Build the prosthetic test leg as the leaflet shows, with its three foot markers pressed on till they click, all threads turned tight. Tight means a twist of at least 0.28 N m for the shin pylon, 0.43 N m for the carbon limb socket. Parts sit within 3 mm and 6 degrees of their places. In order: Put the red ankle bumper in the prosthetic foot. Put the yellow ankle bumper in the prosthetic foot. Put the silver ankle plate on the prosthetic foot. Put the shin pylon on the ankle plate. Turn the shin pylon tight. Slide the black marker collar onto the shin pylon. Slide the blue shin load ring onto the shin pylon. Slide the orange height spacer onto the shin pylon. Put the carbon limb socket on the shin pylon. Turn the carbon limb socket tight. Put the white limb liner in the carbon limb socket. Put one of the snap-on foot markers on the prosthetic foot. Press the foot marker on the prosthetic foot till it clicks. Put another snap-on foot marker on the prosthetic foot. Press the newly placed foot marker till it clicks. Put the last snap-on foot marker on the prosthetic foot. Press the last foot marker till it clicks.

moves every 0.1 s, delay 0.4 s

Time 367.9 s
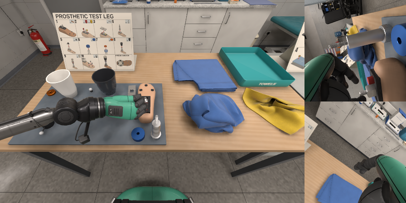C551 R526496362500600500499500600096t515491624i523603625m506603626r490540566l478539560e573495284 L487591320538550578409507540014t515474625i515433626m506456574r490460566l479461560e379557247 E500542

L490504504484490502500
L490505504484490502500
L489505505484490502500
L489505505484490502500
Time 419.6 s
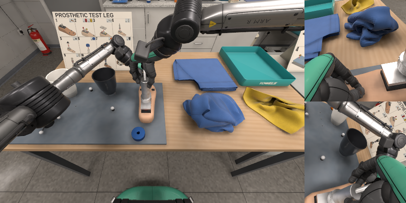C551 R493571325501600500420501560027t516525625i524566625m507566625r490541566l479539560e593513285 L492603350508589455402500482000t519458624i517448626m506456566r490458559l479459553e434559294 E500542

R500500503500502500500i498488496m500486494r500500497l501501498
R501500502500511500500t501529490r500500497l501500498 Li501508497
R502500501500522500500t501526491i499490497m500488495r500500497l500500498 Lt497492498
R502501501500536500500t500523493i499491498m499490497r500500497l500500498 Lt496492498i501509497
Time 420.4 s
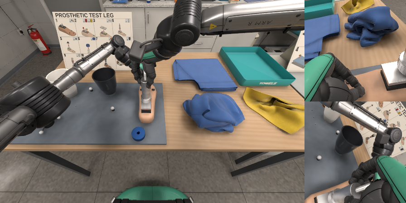C551 R493571325500600500433500574022t516528624i523563624m506566625r490540560l479540554e593512285 L492603350508589455402500482000t520458624i516448626m506455565r490457557l478459552e434559294 E500542

R502501501500555499500t500514496m500489496r500501499l500501499 Li501508497
R501501500499555499500t501517495i499491498m500488496 Lt496494497
R501501500499554499500t501518495r499502499
R501501499499546499500
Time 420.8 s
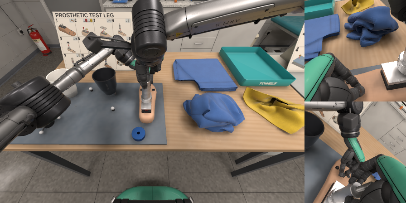C551 R494571325500600500505500600022t516529624i523564625m506567625r490541557l479541552e579505288 L492603350508589455402500482000t520457624i516447626m506455564r490457557l478459552e435559294 E500542

R501501498499535500500t500515496i499493498m499491497e473502501 Lt496493498
R501501498499511500500t500506499i499497499m499496499r501500500 Lt496492498i502508497
R501501499499486500500t499500500i499500500m500501500r501499500
R501501499499465501500t499499500i500501500
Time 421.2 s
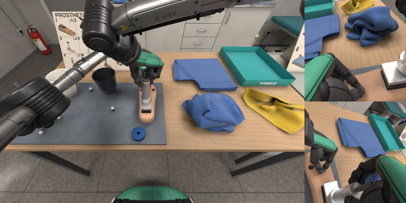C551 R494571326500600500575500566022t517528624i524564625m507566625r490542556l478541551e558505292 L492603350508589454402500482000t520458624i516448626m506455565r490457557l478459552e434559293 E500542

R501501499499452501500t498498500i500501500m501502500 Li501509497
R501501500499446501500t499498500i500501500m500502500 Lt496492498
R500501500499445501500t499497500i500502500m500503500 Li501510497
R500500500499444501500m500502500e552506489
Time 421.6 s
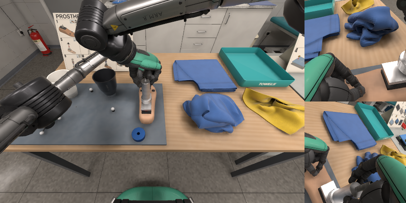C551 R494572326501600500578499563025t518527625i524566625m507568625r491542556l478542551e553505292 L492604351508589455402500482000t521457624i517447626m506455564r490457557l478459552e435559294 E500542

R500500501500444501500m500500499
R501500501500446501500m500499500r500499502l500499501 Lt495493498i501509497
R501500501500448501500t499501500i500499500m499500500r499499506l500499504 Lm500500501r500500501l500500501
R500499501500454502500t499506500i500495500m499496501r499499510l501498508 Lr500501501
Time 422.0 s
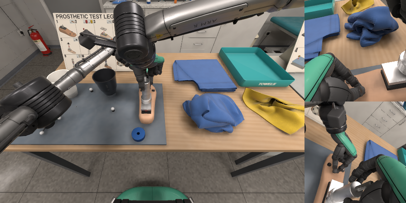C551 R494572325501600499511501599030t516524625i524568625m507570625r491542556l478542551e571504290 L492604351508589455402500482000t520457624i517447626m506455564r490457557l478459552e435559294 E500542

R500499502500463502500 Li501507498m500501502l501500501
R500499502500484502500m500495500r500500504e508505497 Lt495493498r500501501
R500500502500509501500t499505498i499498499m500498498 Lt496494498m500500502r500500501l501501501
R501501502500530500500t499513496i499495498m500495497r500500497l500500498e489491503 Li501506498m500500501r500500501
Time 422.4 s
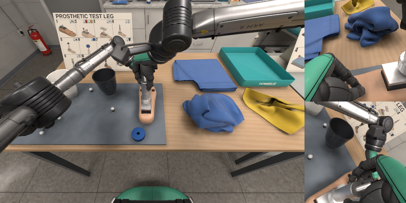C551 R494572325502600500438501579030t516524625i524568625m506570625r490541560l478540554e589510286 L492604351508589455402500482000t520458625i517448626m506455565r490458558l478459553e435559294 E500542

R501501501500543500500t501518495i499493498m500493497 Lt496495497m500500501r500500501l500500501
R501500502500551500500t502519494i499491498m500491497r500500497l501500497 Li501506498l500500501
R500500502500554500500t502521493i498490497m500489496r500500497
R500500502500555500500t502521493i498489497m499488496l501501498 Lt496494498i501506498m500500499l500500499
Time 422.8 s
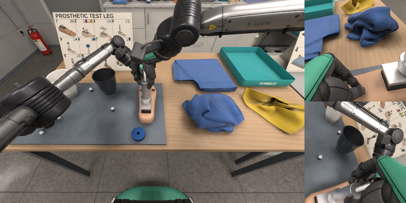C551 R494572325501600500431501573024t515527624i524565625m506568625r490540566l479539559e592512285 L492604350508589455402500482000t520458625i516448626m506456567r490458559l479460554e435559294 E500542

R501500502500555499500t502520494i498490497m499489496r500500497l500500498e448489510 Lt496494498m500500498r499499498
R501500501500555499500t502519494i498491497l500500498 Lt496495498i501505498
R501500500500555499500t502518495i498492498m500491497r500501497l500500498 Lt496496498i501504499r500500499
R501500500500549499500t501516495l500501498 Li501503499m500500501r500501501
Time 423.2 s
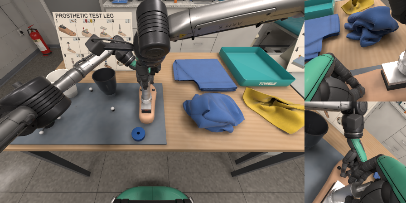C551 R494572325500600499499501600022t515529624i524564625m507568625r490540562l479539556e580507289 L492604350508589455402500482000t520458624i517449626m506456568r490459560l479460555e435559294 E500542

R501500500500538499500t501515496i499492498r500501497l500501498e468502501 Lt496495497i501504498m500500501r500501500
Rt500507498i499496499m500496499r500500499l500500499 Lm500500499r500500499l500499499
R501500499500493500500t499500500i500499500m500499500r500499501l500499501 L500509497t495494498i500505498r500499499
R501500499499471500500t500499500i500501500m500501500 Lt495493499r500499499
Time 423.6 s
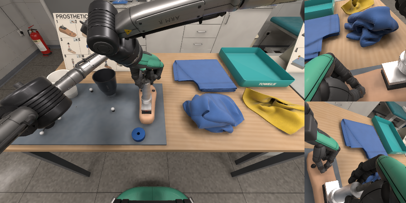C551 R494572326500600500572501570022t516529624i524565625m506568625r490541559l479540553e560505292 L492604350508589454402500482000t521458623i517449626m506456566r490458559l478460553e435559294 E500542

R501500500499455500500t499499500i500501500m500501500 Li501505498m500499499
R501500500500446501500t499498500i500502500m500502500r500500501 Lt495492499i501506498
R501500500500444501500t499498500i500502500m500503500 L500510498
R501500500500444501500t499497500i500503500e551503489 Lt495494498i501505498m500500501
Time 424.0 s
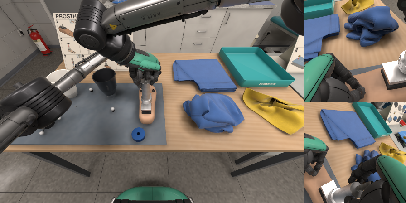C551 R494572326500600500580500559024t517528624i524566626m506568626r490540558l478540552e553505292 L492605350508589455402500482000t521459623i517450625m506456565r490458558l478459553e435559294 E500542

R500500501500444501500t500498500m500500499 Lt495495499i501504499m500501502r500501501l501501501
R500500501500445501500t500498500r500500502l501500502 Lm500501503r500501503l501501502
R500500501500447501500i499501500m500499500r500499503l501499503 Lt495492498i501508497r500501502
R501500501500452501500t499505500i499494500m500496501r500500506l500500506 Lm500499500r500499500l500499500
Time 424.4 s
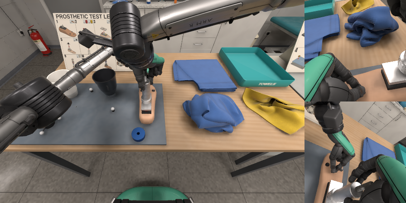C551 R494572325501600499517500599029t516525624i525568626m506571626r490540559l478539553e570504291 L492604351508589455402500482000t521458624i517449625m506455564r490458558l478459553e435559294 E500542

R501499501500460502500 Li501509497m500500498r500499498l500499499
R500499502500476502500t500505500m500495500 Lm500500498l500499498
R500500502501501501500t500505499i500498499m500498499 Lr500500498
R501500502501523500500t500512497i499496498m500496498r500500498l501500498 Lm500500499
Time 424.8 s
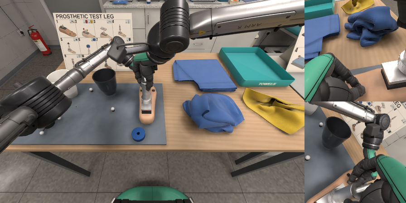C551 R494572325502600499443502582032t516524624i524570626m506570625r490540562l479539556e588510286 L492604351508589455402500482000t521457624i516447626m506456567r490459560l479460554e435559294 E500542

R501500501500540500500t500516495i499494498m500495497r500500497 Li502510497
R500501501500549500500m500494497l501500497
R500500502501553500500t502517495i499491498m499491497r500500497
R500500502501555500500t503518495i499490497m499490497r500500497l501500498
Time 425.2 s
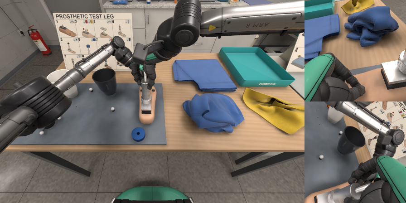C551 R494572325501600500429501570025t516526625i524564625m506567626r490540566l478539559e593514285 L492604351508589455402500482000t521456624i516447626m506456565r490458558l478459552e435559294 E500542

R500500502500555500500r500500497l500500498
R500500501500555499500r500500497l500500498
R501500501499555499500t502517495i498492498m500492497l500500498
R500500500499552499500t502515496i498493498r500501497l500501498
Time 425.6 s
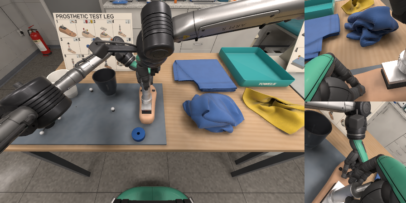C551 R494572325500600500493500600022t515528624i524564625m506567625r490540562l479539556e582507288 L492604351508589455402500482000t521456624i517447626m506456565r490458557l478459552e435559294 E500542

R500500500500542499500m500493498l500501498e465501501
R500500499500526499500t502509498i499495499m500495499r500500499l500500499 Lt494494498i501508497
R500500499499501500500t500502500i500499500m500499500r500499501l500499501
R501500500499477501500t500499500i500500499m500500499e516492497 Lt494495498
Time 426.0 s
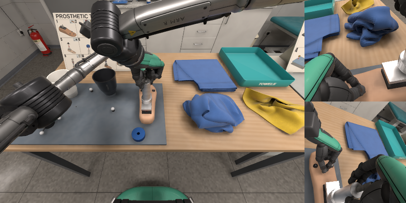C551 R494572326500600500567500574022t515528624i524564625m506567625r491540559l479539553e561506292 L492604350508589455402500482000t522456624i517448626m506456565r490458557l478459552e435559294 E500542

R501500500499459501500t499498500i500500499m500501500r500500501 Lt494500499i500501499m500500502r500500502l501501502
R500501500500449500500t499498500i500501500m500502500 L501510497t494500499m500500505r500501504l501502504
R500501500500445500500t499498500i500502500m500502500 Lt494498498i500502499m500500505r500501505
R500500500499444501500t500497500i500503500m500503500 Lt495495498i501505498m500500502r500501502
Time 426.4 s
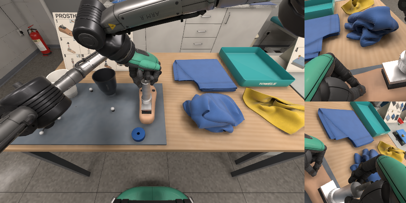C551 R494572326500600500582500557024t516528624i524566626m506568626r491540558l479539553e552506293 L492604350508589454402500482000t522457624i517448626m506456565r490458557l478459552e435559294 E500542

R501500501499444501500i500503500m500501500r500500501l500500501 Lm500500498r500500498l500499499
R501500501500445501500i500503500r500500503l500500502e548514488 Lt495494498i501506498m500500497l500499498
R500500500500447501500r500500504 Lt495493499m500500497r500500497l500500498
R500500500500450501500t500504500i500497500m500497500r499500506l501500505 Li501506498m500500497r500499498l500499498
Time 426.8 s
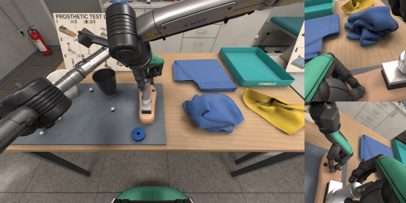C551 R494572326501600500523500597029t515525625i524567625m506570625r491540559l479539553e568503291 L492605350508589455402500482000t521458623i517449625m506456570r490459562l479461556e435559294 E500542

R501500502500458502500t500506500i500496500m500494500
R501499502500468502500i500495500 Lt494495499i500504499m500499500
R500499502500482501500t500503499i500499500m500499499l500500501 Lt494496499m500500503r500500502l500501502
R500500502t500513496i499496498m500495497r500501498l500500499 Lt494492498i501508498
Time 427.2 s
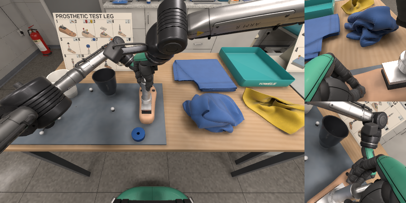C551 R493572325502600499446501584033t515523624i524571625m506571626r491540562l478539555e587509286 L492604350508589455402500482000t521458623i517449625m506456566r490459559l479460554e435559294 E500542

Rt500522493i498492497m499491496r500500497l500500497 Lt495493498m500500501r499500500l501500500
Rt500525492i499491497m499490496r500500497 Lm500500498
R500500503500502501500t501528490i499491498m499488496r500500497l501501497 Li501508497r500499498l500499498
R501500502500512501500r500500497 Lm500500498
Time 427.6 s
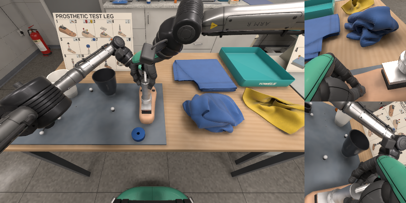C551 R493572325501600500418501558026t517525625i524566625m506567625r490540566l479539559e593515285 L492604351508589455402500482000t521457624i516448626m506456567r490458559l478460554e435559294 E500542

R502500501500524500500i499491498r500500497l501501498 Li502509497
R502501501500537499500t500525491i499492497r500501497l500500498 Lr500500499
R501501501500547499500t499519494i499493498m501490497l500500498
R501501501500553500500t499516495i499494498m501492497r500501497l500500498 Lt494493498i501510497
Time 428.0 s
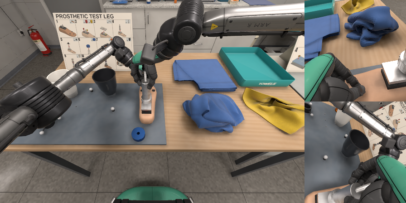C551 R494572325500600500420500560022t517528624i523563624m505565625r490540562l479540555e594515285 L492604351508589455402500482000t521456624i516447626m506456566r490458558l478459553e435559294 E500542

R501501501500555500500t499515496i499495499m500492497l500501498
R501501501500555500500t500513496i499496499m499492497r500501498
R502501501500555499500m499491497l500501499 Lt494495498i502509497
R502501501499555499500t500512497r500501499 Lm500500501r500500501l501500501
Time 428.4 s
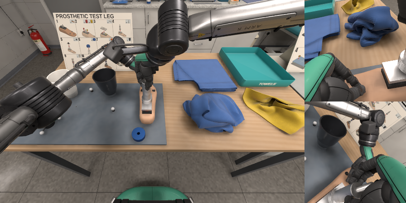C551 R494572325500600500467500594022t516529624i524564624m506567625r490541559l479540553e588509286 L492604350509589455402500482000t522456624i517447626m506456565r490458557l478459552e435559294 E500542

R502501500499554499500t500514496i499494498m500490497r499502499e454503506 Li501508497r500501502l501501501
R501501499499545499500t500516495i498493498 Lt493495499m500500502l501501501
R501501499500532499500t500513496i499495498m500492497r500501500e473500500 Lt492499500i500503499m500500503r500501502l500501502
R502501499500508500500t500505499i500498500m499497499r500499500 Li500502500m500501505r500501504l500501503
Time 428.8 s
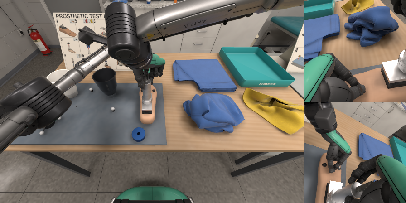C551 R494572325500600500546500589022t516529624i524564625m506567625r490542556l478541551e568505291 L492604350509589455402500482000t522456624i517448626m506456565r490458557l478459552e435559294 E500542

R502500498499484500500t500499500i500501500m499500500 Lt492500500i500501500m500501505r500501504l500501504
R502501499499464501500t499499500i500501500m500501500r500499500 Lt493495498i501507498m500500503
R501501500499451501500t498498500i500501500m500502500 Lt494495498m500500499r500499499l500499500
R501500501499445501500t499498500i500501500m500503500 Lm500500497l501499498
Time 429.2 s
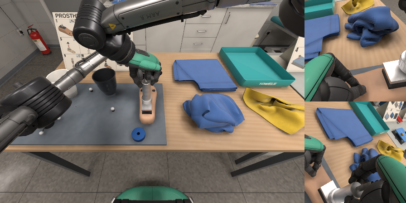C551 R494572325501600500587499550023t516528624i524564624m507567625r490543556l478542551e552506292 L493604350508589454402500482000t523457625i517448626m506456568r490459560l479460554e435559293 E500542

R500500501500444501500t499497500i500502500m500503500 Lm500500497r500500497
R500500500500444501500m500501500e551505488 Lm500500497r499500498l500500498
R500500500500444501500r500499502l500499501 Lt494496498m500499498r499499498l500500498
R501499501500445501500i499501500r500499506l501498505
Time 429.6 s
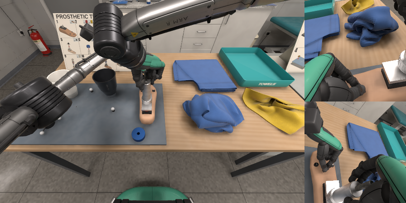C551 R494572325501600499548500588027t516526624i524567625m506569625r490542556l478542551e562504292 L492604351508589454402500482000t522456624i516447626m506457571r490459562l478460557e435559294 E500542

R501499501500447501500t499501500i499500500m500499500r500499510l501498508 Lt494496498m500500499r500499499l500499499
R501499501500455502500t499505500i500496500m500495500 Lt494495498i501508497m500500498r500500498l500499499
R500499502501464502500i500496500 Lt494494498l500499499
R500499502501486502500t500504500i500496500m500495500r500500501l500500501
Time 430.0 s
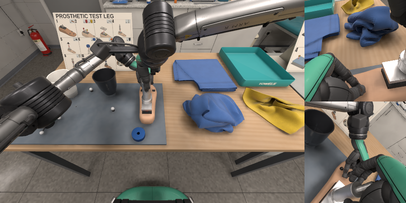C551 R494572325501600499469501595031t516524624i524569625m506571625r490541557l478541552e582506287 L492604350508589455402500482000t522456624i516447626m506456567r490458560l479460554e435559294 E500542

R500500502500511501500t500507498m500497498r500500499 Lt494493498r500499499l501500499
R501500501500531500500t501520494i499493498m500492496r500500497l500500498 Li501509497
R500500501500544500500t503528490i498489496m500488494
R500500501501552500500t503524492i498490497m499488496r500500497l501500497 Lt494493498i502510497m500500499
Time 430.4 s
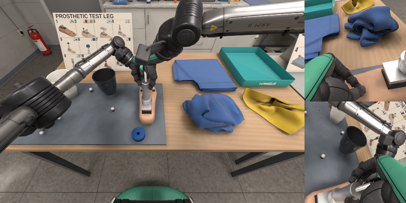C551 R494572325501600500422501562026t515526625i524566625m506567626r490541566l479539559e593514285 L492604350508589455402500482000t522457624i516448626m506456565r490458558l478459553e435559294 E500542

R500500502501554500500t503524492i498489497m499487496r500500497 Lt494493498
R500500502500555499500t503523492r500500497l501501498
R500500502500555499500t502522493i499490497m500488496r500500497l500501498
R501500501500555499500t502520493i499491497m500490496r500500497l500500498 Li501509497
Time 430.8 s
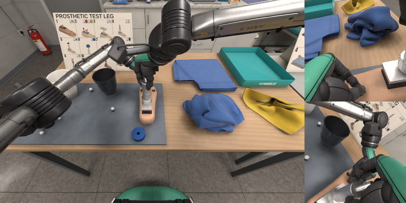C551 R494572325500600499461501592022t515529624i524565625m507567625r490540564l479539557e589510286 L492604350509589455402500482000t522456624i516448626m506456565r490457557l479459552e435559294 E500542

R501500501500555499500t502518495i499493498l500500498 Lm500500501
R500500500500548499500t501516495m500491497r500501497l500501498
R500500500500537500500t501514496i499494498m500492497l500500498e471500500
R501500500500516500500t500507498i499497499m500496498r500500499l501500500
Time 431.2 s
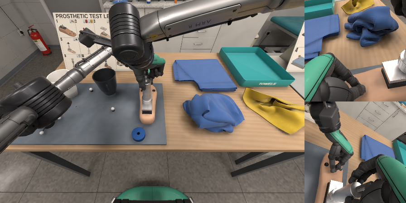C551 R494572325500600500540500591022t515529624i524565625m506567625r490540560l479540554e570505291 L492604350508589455402500482000t523456624i517448626m506456564r490457557l479459552e435559294 E500542

R501500500500491500500t500499500i500499500m500499500r500499502l500499501 Lt493494498r500501501l500500501
R501500500499469500500i500501500m499500500 Lt493495498i501507498m500500501
R501500500499454500500t499498500i500501500m500501500l500500501
R500500500500447501500t499498500i500502500m500502500e544492492
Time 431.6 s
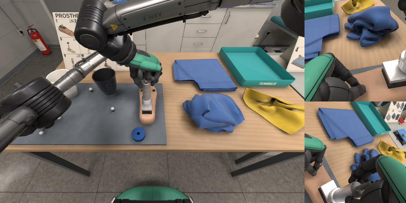C551 R494572325500600500587500550023t515529624i524565625m506567625r490541557l479540552e553506292 L492604350508589454402500482000t523456624i517448626m506456565r490457557l479459552e435559293 E500542

R500500501500445501500t499497500i500503500m500504500
R500500501500445500500 Lt494495498m500500499r500499499l500500499
R501500500500445501500t500498500i500501500m500501500r500500502l500500502
R501500501499446501500i500501500r500500503l501499502 L500510498i501508497
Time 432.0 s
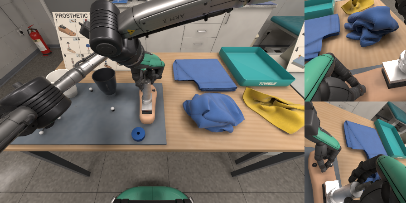C551 R494572325501600499552500585027t516526624i524567625m506568626r490540559l479540553e560503291 L492604350508589454402500482000t523456624i516448626m506456566r490458558l478459553e435559294 E500542

R501500501500448501500r500500504l501498503
R500500502500454501500t500505500i499495500m500495500r500500505l500500505 Lt493494498
R500500502500462502500t500504500i499495500m500494500l500500504
R500500502500479502500t500504500i500495500m500494500e509507497
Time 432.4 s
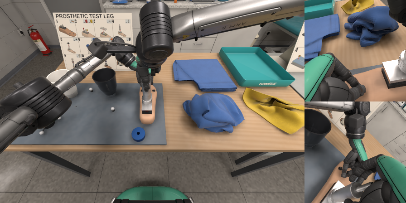C551 R494572325501600499474501597032t515524624i524570625m506571626r490540560l479540555e581505288 L492604350508589455402500482000t523456623i516448626m506456565r490458558l478459552e435559294 E500542

R501500502500504501500t500504499i500499500m500498499 Lt493493498i501509497
R500501502499526500500t500516496i499494498m500494497r500501498l500501498e491490502
R500502501499542500500t501526491i498489496m500489494r500500497l501500497
R500501501500550500500t503524492l501500497
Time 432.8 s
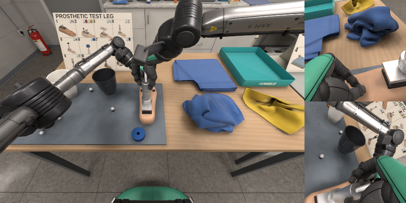C551 R494572325501600500423500564026t516525624i524566625m506567626r490540566l479539560e593513285 L492604350509589455402500482000t523457624i516448626m506456565r490457558l478459552e435559294 E500542

R500500502501554500500t504524492i498489497m499487495r500500497l501500497
R500500502500555499500r499500497
R500500502500555499500t504522493i499490497l500500498
R501500501500555499500t503521493m500489496r500500497l500500498
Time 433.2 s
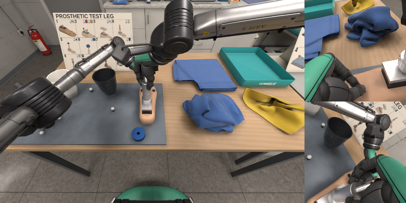C551 R494572325500600499456501590022t514528624i524564625m506567625r491540564l479539557e590510286 L492604350509589455402500482000t523456624i516448626m506456565r490457558l478459552e435559294 E500542

R501500501500555499500t503519494i499491497l500500498
R500500500499551499500t503518495i498492498m500490497r500501497l500501498
R500501500499541499500t502517495i498493498m500491497e466503502
R500500500500524499500t501510498i499495499m500494498r500500499
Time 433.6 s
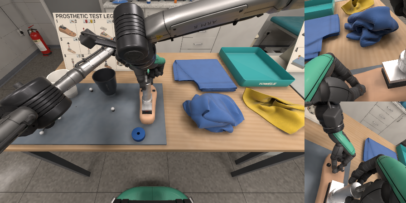C551 R494572325499600500535500594022t515528624i524564625m505566625r490540560l479539555e571505290 L492604350509589454402500482000t523456624i516448626m506456565r490457558l478459552e435559294 E500542

R500500500500498499500t500501500i500498500m500499500r500499501l500499501
R500501500499475500500t500499500i501500500m500500499e517493497
R501501500499457501500t499498499i500500499m500501499r500500501
R501501500500448501500t499498499i500501499m500501499
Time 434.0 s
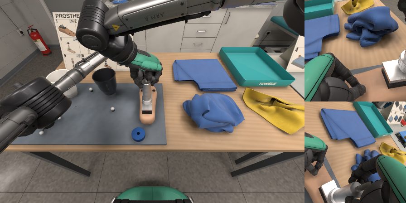C551 R494572325500600500586500552022t515529624i524565625m506567625r490541557l479540552e554506293 L492604350509589454402500482000t523456624i516448626m506456565r490457558l478459552e435559294 E500542

R500500501500445500500t499498500i500502500m500502500
R500500501500445500500t499497500i500503500m500503500e549502490
R500500501500445501500m500502500r500500501l501500501 L500510498
R501500501499446501500t500498500r500500502l500500503
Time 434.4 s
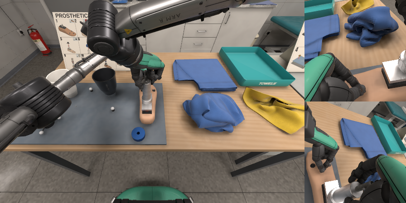C551 R494572325500600500557500582026t516526624i525567625m506568625r490540559l478539553e559503292 L492604350509589454402500482000t523456624i516448626m506456565r490457558l478459552e435559294 E500542

R501500501499447501500i499501500l500500503
R500499501500451501500t500502501i499497501m500498501r500500506l500500505
R500500502500459502500t500503501m500496501
R500500503500470502500t500504500i500495500m500495500
